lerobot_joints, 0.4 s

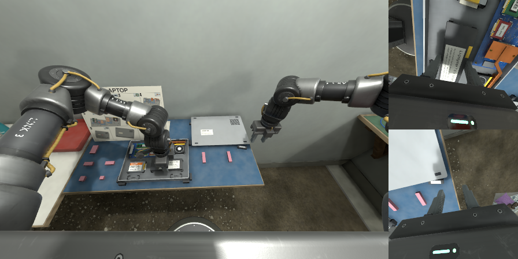R joints 98 40 -118 100 -67 2 -33, 520 -318 89, 0 0 -100, 4 -100 0, 43. L joints 91 16 -117 116 -65 -11 100, 413 133 42, 1 1 -100, 100 5 1, 55. Torso joints 773. Base. Head 0 50. Camera 127 0 642, 64 0 -77, 0 -100 0
{"right_j1.pos": 98.2, "right_j2.pos": 39.5, "right_j3.pos": -117.9, "right_j4.pos": 99.7, "right_j5.pos": -66.9, "right_j6.pos": 2.5, "right_j7.pos": -33.2, "right_grip.pos": 39, "left_j1.pos": 91.0, "left_j2.pos": 16.3, "left_j3.pos": -117.5, "left_j4.pos": 116.5, "left_j5.pos": -65.3, "left_j6.pos": -11.2, "left_j7.pos": 100.3, "left_grip.pos": 50, "t1.pos": 773.2, "forward.pos": 0.0, "left.pos": 0.0, "turn_left.pos": 0.0, "pan.pos": 0.1, "tilt.pos": 50.3}

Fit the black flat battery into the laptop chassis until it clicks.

{"right_j1.pos": 98.2, "right_j2.pos": 39.5, "right_j3.pos": -117.9, "right_j4.pos": 99.7, "right_j5.pos": -66.9, "right_j6.pos": 2.4, "right_j7.pos": -33.1, "right_grip.pos": 39, "left_j1.pos": 90.7, "left_j2.pos": 16.4, "left_j3.pos": -117.5, "left_j4.pos": 115.9, "left_j5.pos": -64.9, "left_j6.pos": -11.1, "left_j7.pos": 99.4, "left_grip.pos": 40, "t1.pos": 773.2, "forward.pos": 0.1, "left.pos": 0.0, "turn_left.pos": 0.0, "pan.pos": 0.1, "tilt.pos": 50.2}
